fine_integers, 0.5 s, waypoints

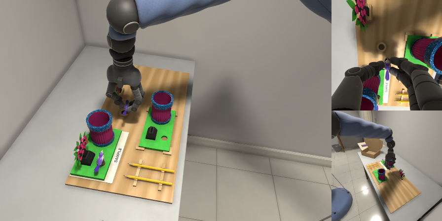R 939 -67 865, 0 0 -100, -94 -34 0, 10, tips 0 -17 177, 15 17 178, -15 16 178. Base. Camera 569 408 1469, 28 -63 -72, -88 -47 7
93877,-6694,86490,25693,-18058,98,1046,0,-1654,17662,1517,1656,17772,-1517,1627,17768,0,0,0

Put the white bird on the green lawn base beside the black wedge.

81867,-4870,87593,25672,-18061,2,0,0,-1376,17560,1517,1441,17698,-1517,1510,17763,-3,14,-3
